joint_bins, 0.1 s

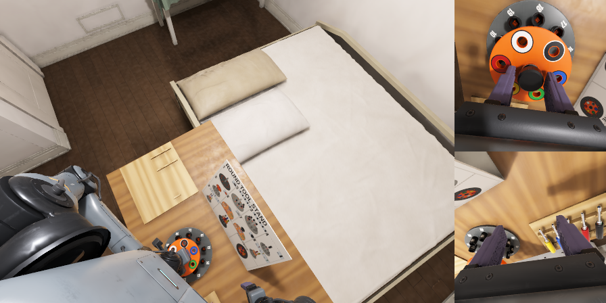R joints 43 49 -120 123 -36 -43 -1, 63 -173 171, -20 15 -97, -60 -80 0, 80. L joints -3 40 -99 115 30 -74 -41, 5 109 141, 0 1 -100, 95 -32 -1, 47. Torso joints 747. Base. Camera 204 34 1014, 29 22 -93, 61 -79 0

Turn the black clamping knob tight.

128 128 128 128 128 128 128 217 118 125 137 126 144 130 150 127 128 128 128 128
